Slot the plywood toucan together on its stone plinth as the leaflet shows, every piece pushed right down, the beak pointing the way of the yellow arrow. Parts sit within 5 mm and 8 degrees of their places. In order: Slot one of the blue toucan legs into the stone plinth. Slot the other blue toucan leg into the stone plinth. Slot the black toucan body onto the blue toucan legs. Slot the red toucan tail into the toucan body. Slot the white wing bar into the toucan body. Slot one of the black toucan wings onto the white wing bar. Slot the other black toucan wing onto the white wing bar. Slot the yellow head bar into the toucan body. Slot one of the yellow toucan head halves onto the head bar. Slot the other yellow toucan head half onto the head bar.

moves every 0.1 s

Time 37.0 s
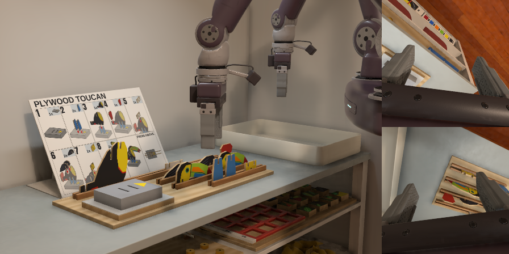C510 R572553684500600500480500402094e600442644 L510561543500600500481500402094e555449530

R502500498 L502500498
B501503500
B506509501
B513517502
L498502497 B521524503
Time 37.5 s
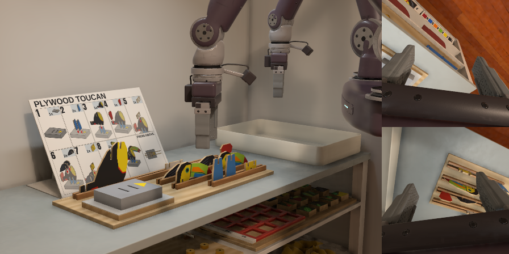C510 R567553681500600499480499402094e596443642 L506561540500600500481500402094e550449528

R497499496 B529531503
B536536504
B541541504
B546544504
B548546505
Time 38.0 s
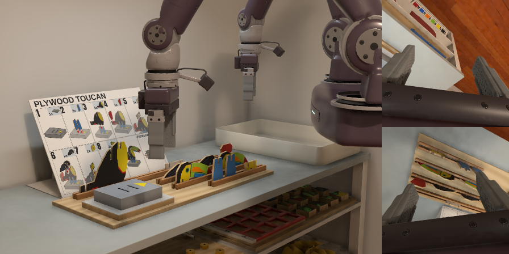C510 R541553663500600500482500402094e572443627 L482561520500600500483500402094e528450512

B551548505
B551548505
B550546505
B546543505
B542540504
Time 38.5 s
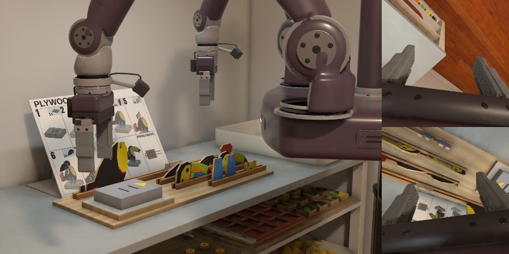C510 R508554642501600500483500401094e540444608 L452562499501600500484500401094e499450491

B536535503
B530529503
B523523503
B516516502
B508508500
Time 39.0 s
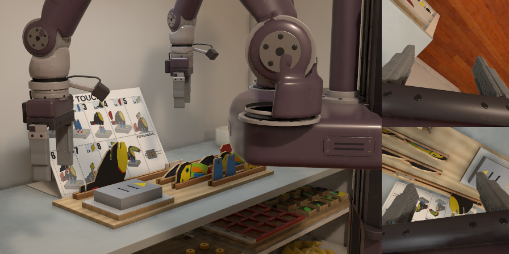C510 R493553631501600500484500401094e522444595 L438561487500600501485501401094e483450478

hold
hold
hold
hold
hold
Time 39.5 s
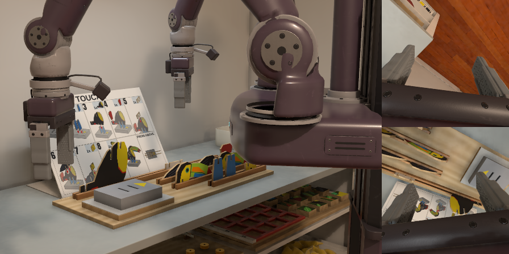C510 R494553632500600499484499401094e522444595 L438561488500600500485500401094e482450478

hold
hold
hold
hold
hold
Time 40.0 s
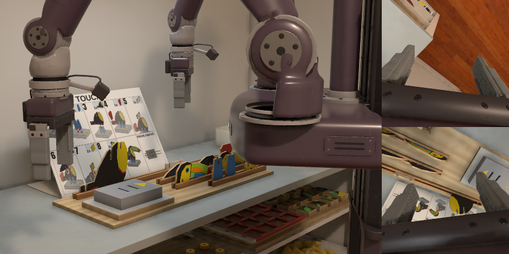C510 R494553632500600499484499401094e522444595 L438561488500600500485500401094e482450478

R507509502500496500486
R515519506500491500460
R524530509500487500500
R529536511501484500476
R531540513501482500500
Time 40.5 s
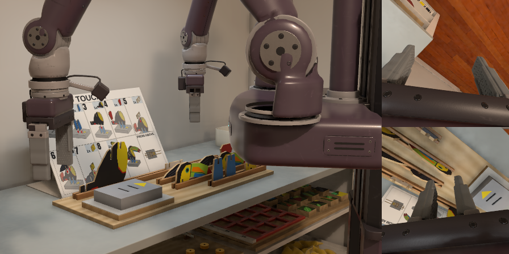C510 R504567636500600499505499400030e522450602 L438561487500600500485500401094e482450478

R531540513501482500500
R531540512501483500500
R529538511501483500500
R524530509501486500500
R518521507502490500500
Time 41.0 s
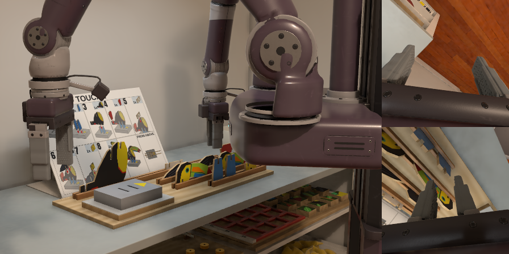C510 R518586641500600499533499406030e527463616 L438561488500600500485500401094e482450478

R510510503502495500500
R504503500501498500500
hold
hold
hold
hold
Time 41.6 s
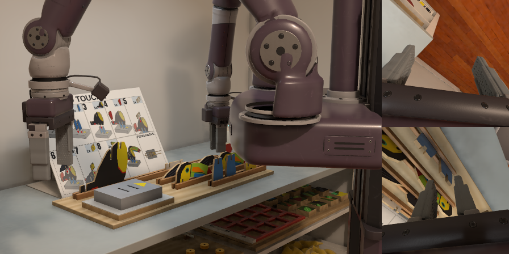C510 R519588642500600500536500407030e528466618 L438561488500600500485500401094e482450478

R501498499
hold
R501498498
hold
R501499499
hold
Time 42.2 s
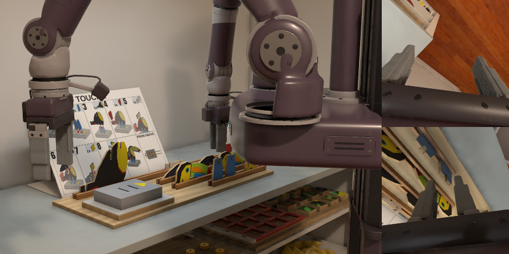C510 R519588642500600500536500407030e528465618 L438561488500600500485500401094e482450478

R501500499500498500500
R501501499500493500500
R500504499500488500500
R500506499500485500500
R500507498500483500500
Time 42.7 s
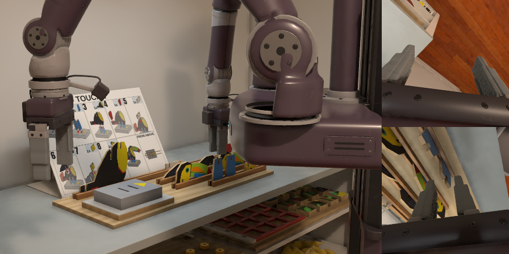C510 R519590642500600500553500415030e527467619 L438561488500600500485500401094e482450478

R500506498500482500500
R500507499500483500500
R501510499500486500500
R501514499500491500500
R501517499501496500500
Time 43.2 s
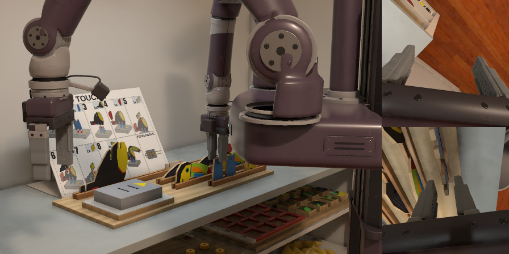C510 R519597642501600499572499430030e526472621 L438561488500600500485500401094e482450478

R501515499
R501508499
hold
hold
R501498499500500500470
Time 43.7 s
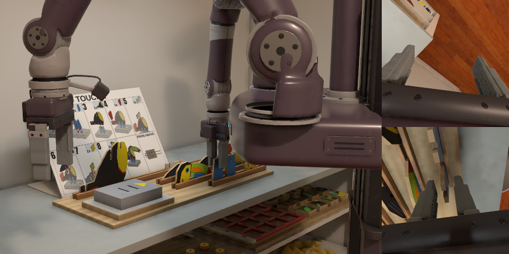C510 R519600641501600500572500430030e526475622 L438561487500600500485500401094e482450478

hold
hold
hold
hold
hold
R500486498
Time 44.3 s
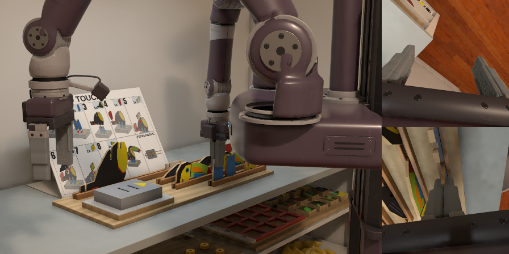C510 R519599642501600500572500430005e526475622 L438561488500600500485500401094e482450478

R498474497500501501500
R493470492500506500500
R486472486499512500500
R479478482499516500500
R476484481500518500500
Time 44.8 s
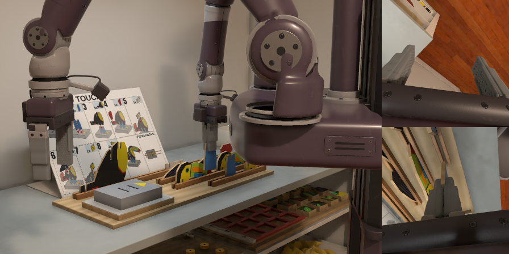C510 R512586636501600500558500418005e523464615 L438561487500600500485500401094e482450478

R475489479500519500500
R474491478499519501500
R474492477499519501500
R474494477500519501500
R473495477500519501500
